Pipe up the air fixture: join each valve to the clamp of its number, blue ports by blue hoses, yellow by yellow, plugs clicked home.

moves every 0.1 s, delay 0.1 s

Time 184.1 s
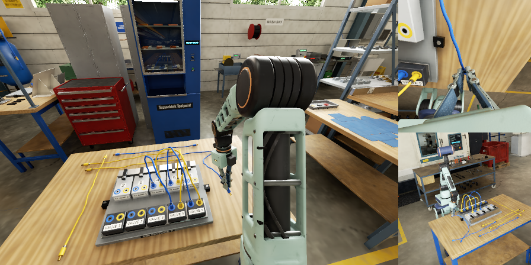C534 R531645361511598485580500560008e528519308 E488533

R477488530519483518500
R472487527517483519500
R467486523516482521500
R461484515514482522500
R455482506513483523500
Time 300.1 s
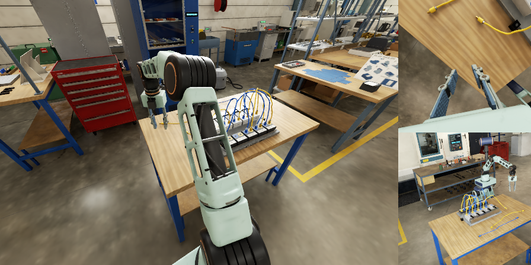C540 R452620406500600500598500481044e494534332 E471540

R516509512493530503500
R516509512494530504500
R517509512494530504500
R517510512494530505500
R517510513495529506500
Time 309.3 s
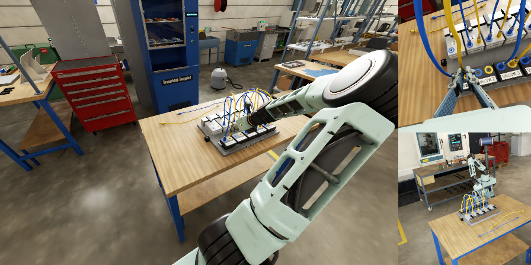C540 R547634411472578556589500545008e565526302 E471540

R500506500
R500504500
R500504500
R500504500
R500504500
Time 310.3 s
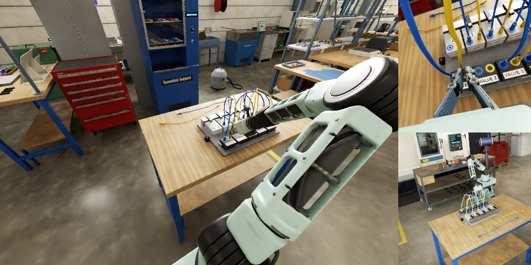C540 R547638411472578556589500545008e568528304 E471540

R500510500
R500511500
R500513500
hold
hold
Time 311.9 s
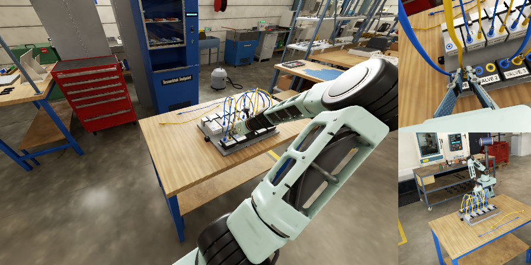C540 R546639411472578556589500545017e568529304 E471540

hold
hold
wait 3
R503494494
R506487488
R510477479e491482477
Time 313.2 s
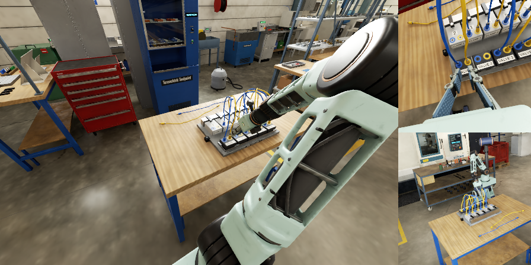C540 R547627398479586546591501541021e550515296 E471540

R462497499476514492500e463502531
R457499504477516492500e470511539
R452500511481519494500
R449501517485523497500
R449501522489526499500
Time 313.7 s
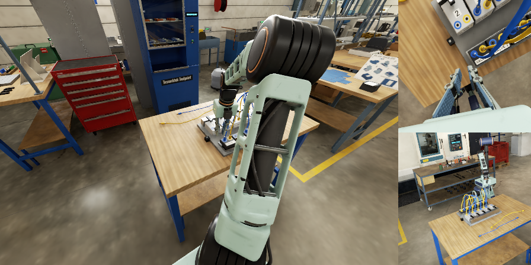C540 R525624398498600509599500515021e531516313 E471540

R450501526493527501500
R452501529495528501500
R456502531496528501500
R458502529496524502500
R461500525496519503500
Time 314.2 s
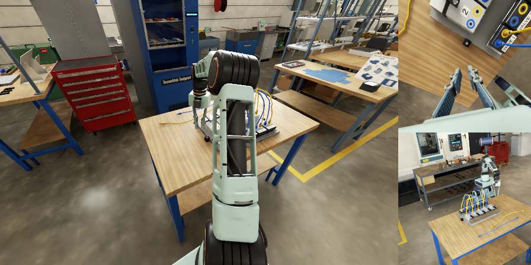C540 R499625413499600493594499465021e517532334 E471540

R470499516498511503500
R481499508500504501500
R491498503
hold
hold
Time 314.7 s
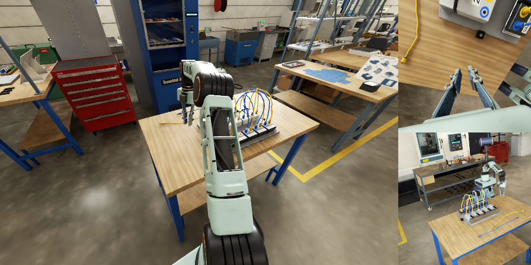C540 R485624420495599490586499448021e509544343 E471540

R500500500
hold
B502498500
B505493500
B509487500
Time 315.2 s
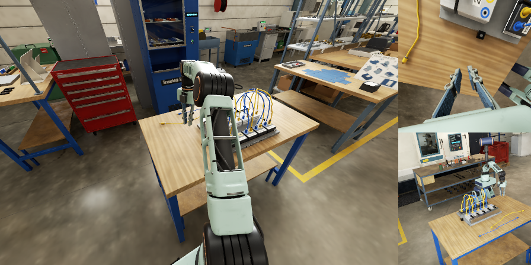C540 R485624421494599490586500448021e509543343 E471540

B513482500
B517478500
B520474501
B522470501
B524468500
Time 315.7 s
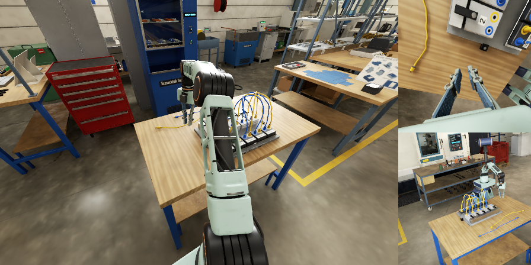C540 R485624421494599490586500448021e509543343 E471540

B525465500
B526465501
B527464501
B526465500
B526465500
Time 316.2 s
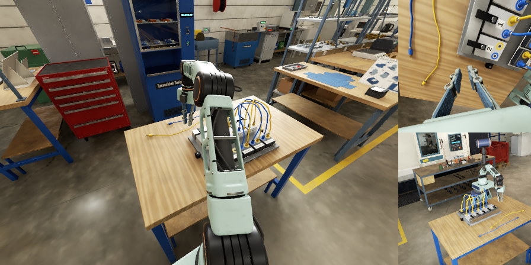C540 R485624421494599490586500448021e508543341 E471540

B524467500
B522470501
B519474501
B516478500
B513483500
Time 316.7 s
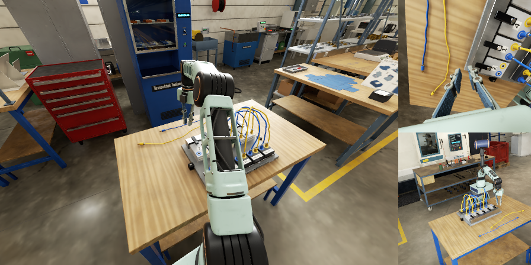C540 R485624420494599490586500448021e509543343 E471540

B510487500
B506493500
hold
hold
hold
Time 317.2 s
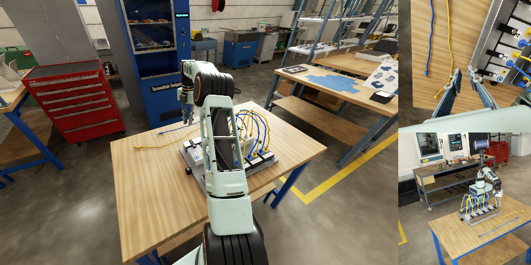C540 R485624421494599490586500448021e509543343 E471540

hold
R493497499499501500500
R483495497498503501500
R469498493495509504500
R458503489491516507523
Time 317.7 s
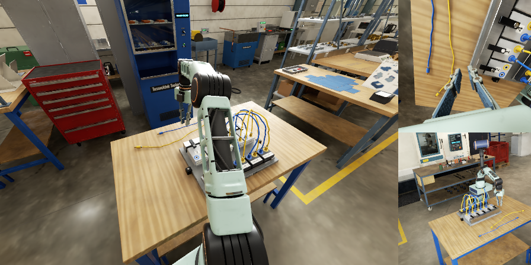C540 R478623419491599487582500443021e506545344 E471540

R452509486488521510500
R452515486488522512500
R451518487489523515500
R450520488489522516500
R451520491490522517500
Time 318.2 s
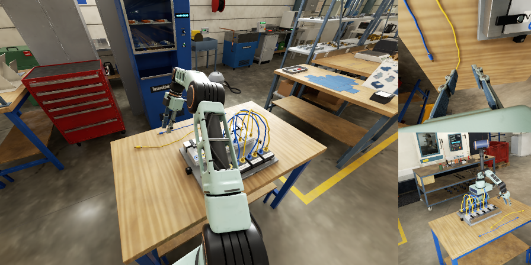C540 R451631412461589475553500415044e504552348 E471540

R451520494492522517500
R452521494494523517500
R455523495496523517500
R462526496498520516500
R471527497499516512500
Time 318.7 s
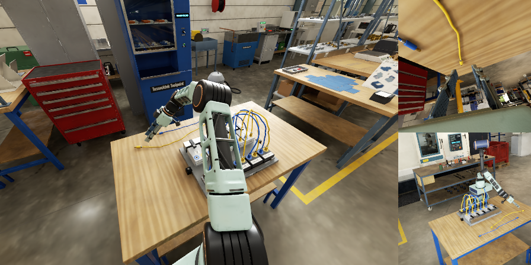C540 R426643409429569489515500401044e510553349 E471540

R482523498499511507500
R492515499500505503500
R499507500e507506503
R500504500e505503501
hold
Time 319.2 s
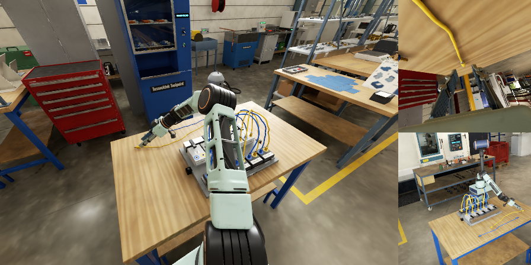C540 R421650409424564496505500400044e513557350 E471540

hold
hold
hold
R498507500500500500493
R495513500500499500482
R493517501
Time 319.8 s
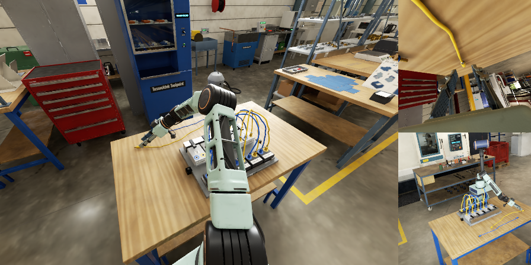C540 R420652408424565495506500400040e512559352 E471540

R494516501
R497513500
R499508500501500500486
R499503500
R499502500500500500500
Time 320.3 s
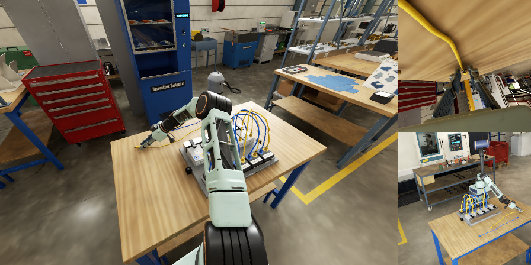C540 R418658409424564495507500400015e511563353 E471540

R496502501
R494501500
hold
hold
hold
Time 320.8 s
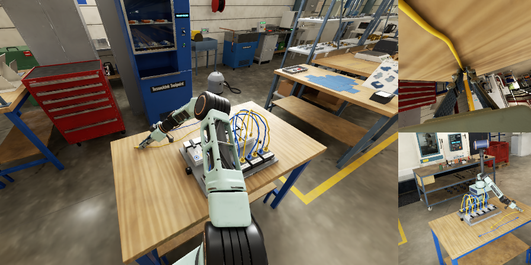C540 R417658409424564495506500400012e510564353 E471540

R499501500500500500494
R499501500500500500494
R499502500500500500489
hold
hold
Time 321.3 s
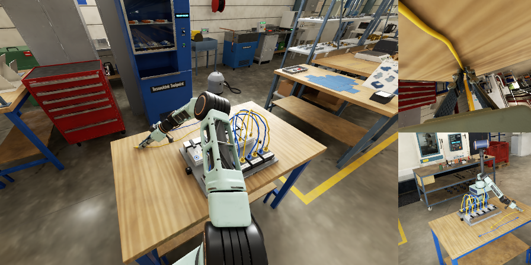C540 R416658409423564495507500400008e510564353 E471540

hold
R500493500
R502484499500499498500
R514472494501496492500
R529467489502493484500
R541469484503490477500
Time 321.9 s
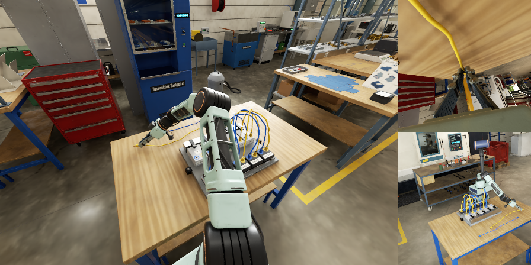C540 R421650407429570493510500401008e508551347 E471540

R547473480504488473500
R550477478506487471500
R552479478508487471500
R553480478509488470500
R554481478509490471500
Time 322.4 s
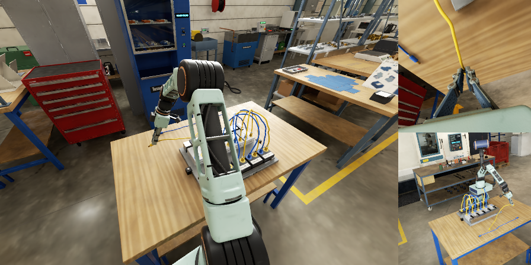C540 R444639397468594491530501405008e499532333 E471540

R556481479511490471500
R558481481512490472500e493473459
R559482481513489472500e497475459
R559484482514488473500
R558488483515488475500
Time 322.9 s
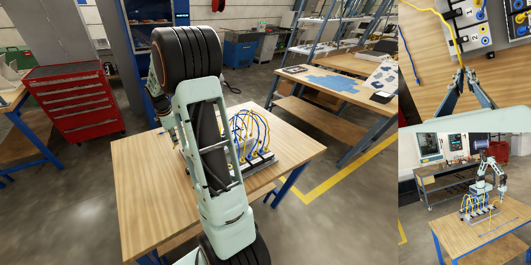C540 R477628384523596514551501414008e494514305 E471540

R557494485515488476500
R549502490513489481500
R537509495510492487500
R521512499506496493500
R508512500
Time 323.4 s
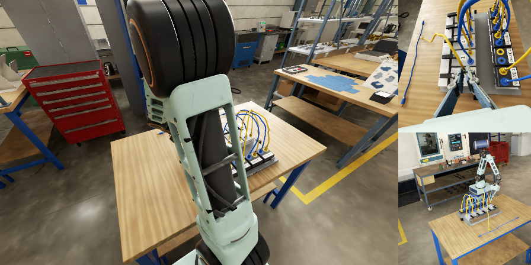C540 R501628379546579540565500424008e494510296 E471540

R502507500500500499500
R501503500
hold
hold
hold
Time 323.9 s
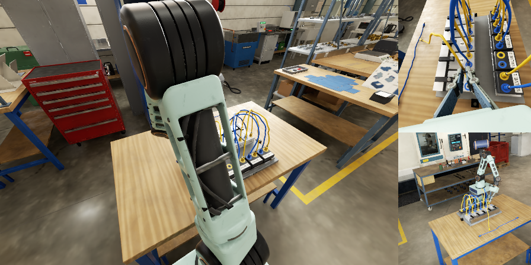C540 R504632379548577542566500425008e492511297 E471540

hold
hold
hold
R500504497501500499500
R500509494502500499500
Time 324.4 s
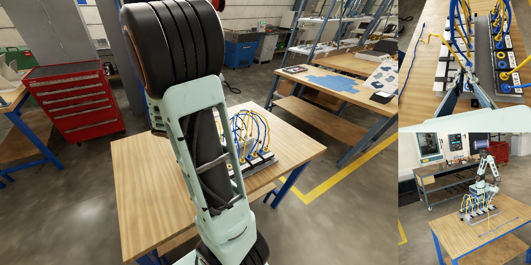C540 R504632379548577542566500425008e492511297 E471540

R500510496
R500507499
R500505500
R500505500
R500505500
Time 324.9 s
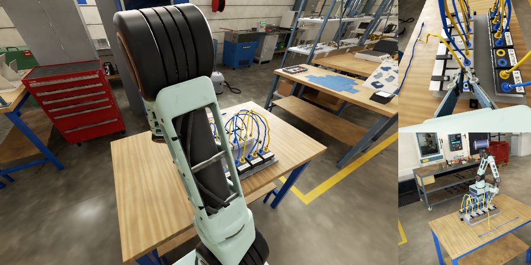C540 R504636377548576543566501425008e489512299 E471540

R500504500
R500503500
R500504500
hold
hold
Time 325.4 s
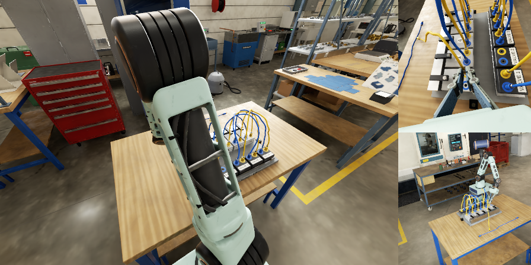C540 R504638377549576544566501425008e488513300 E471540

hold
R500505500
R500508500
R500509500
R500509500
R500511501
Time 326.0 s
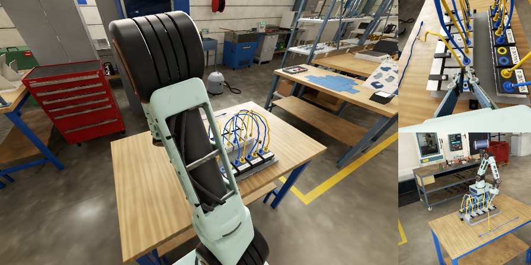C540 R504639377549575544566501425008e487514301 E471540

R501512501
hold
hold
R501505500
R501502500
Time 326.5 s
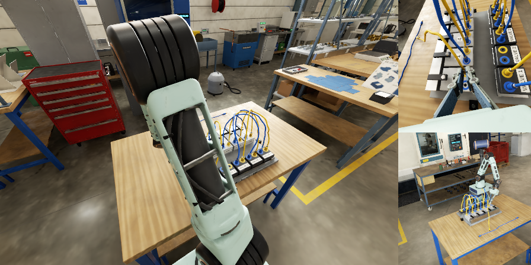C540 R504640378549575544566501425008e486514302 E471540

R501500500
R500499500
hold
hold
R500499500500500500512
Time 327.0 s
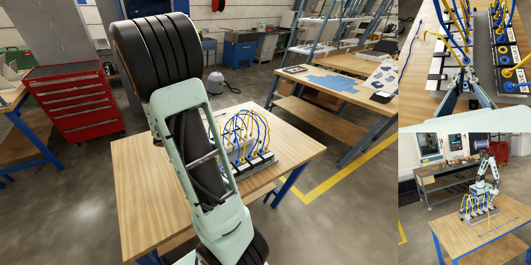C540 R504640377548576543566501425008e487514301 E471540

R500500500
hold
hold
hold
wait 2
R496494496
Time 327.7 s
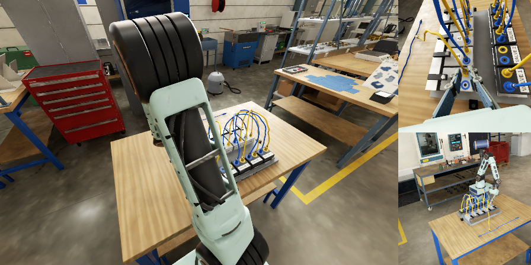C540 R504640377548576543566501425021e487514301 E471540

R489487490
R480478485500499500500
R473473485499498501500
R464477501495494504500
R459486521492488506500
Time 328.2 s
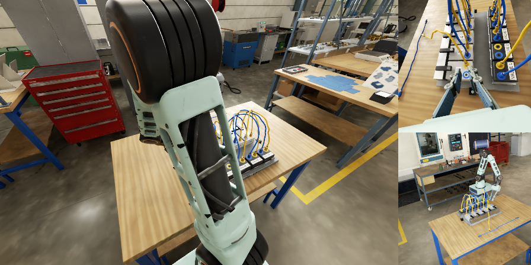C540 R491629373544578544570501428021e492509293 E471540

R458494536489482507500
R461498541488477508523
R469500540488474508500
R478501537488473507500
R486501532489471505500
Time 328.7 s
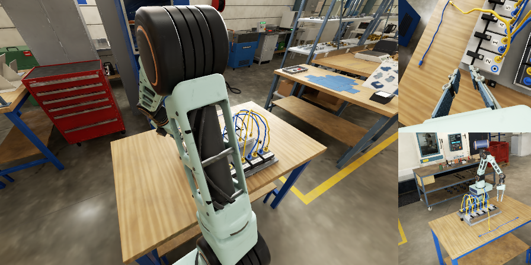C540 R473627393516592536593499463041e496513304 E471540

R492502527490471503500
R498502522491471502500e525512529
R502502519491471501500e526514529
R505502517491471500500
R506502516491471498500
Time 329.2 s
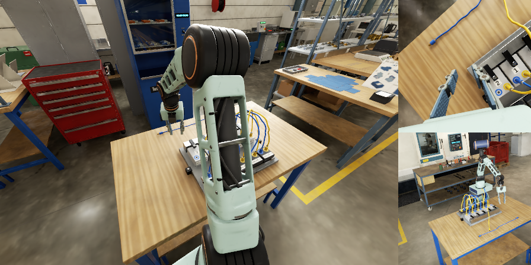C540 R471628404498597523599500511044e506518317 E471540

R509503517492470497500
R511503516492470497500
R512503516492471495500
R513504517493471494500
R514505519493471493500
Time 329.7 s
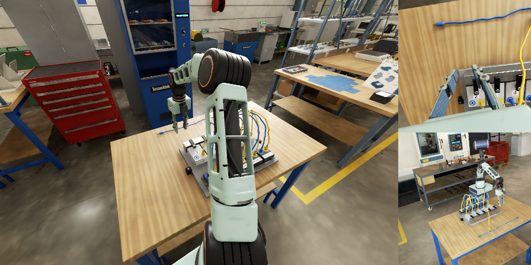C540 R476629413496600505578500562044e513530332 E471540

R515504519493471492500
R515504521494471490500
R516505523495472489500
R517506525496472488500
R518506527497472488500
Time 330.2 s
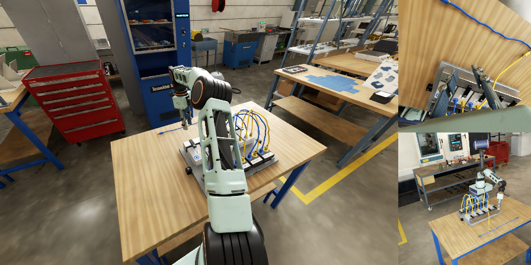C540 R486631426515599494530501595044e506553348 E471540

R519506529499473487500
R519507531500473485500
R520508534502473484500
R521509537503474484500
R523509539505474484500
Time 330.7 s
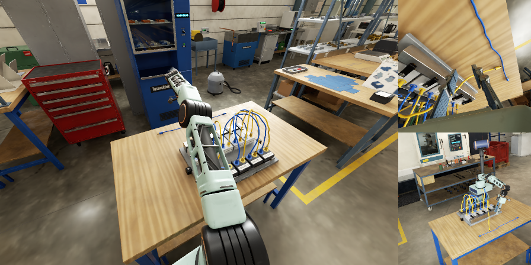C540 R498636443541591508480501598044e495573353 E471540

R523511541506473484500
R526513543508474485500
R526515543509475486500
R525518542510476487500e515490501
R521519537510480490500
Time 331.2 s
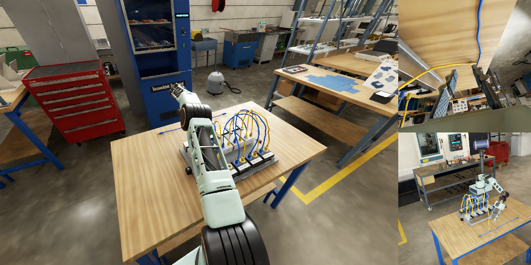C540 R510643462553576538441502581044e497572354 E471540

R514518524507487494500
R507514512504493497500
R502507505503497500500
R501503502
hold
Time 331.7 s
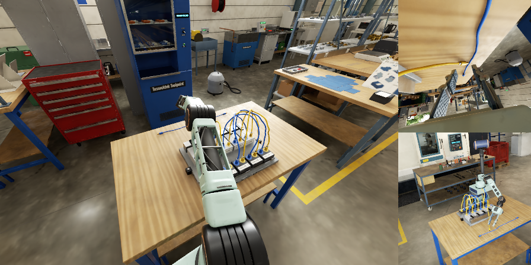C540 R516650472551567553428500570044e501573355 E471540

R500500500500500500500
R500500500
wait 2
R500493500
R501487500500498500500
R505485500497492502500
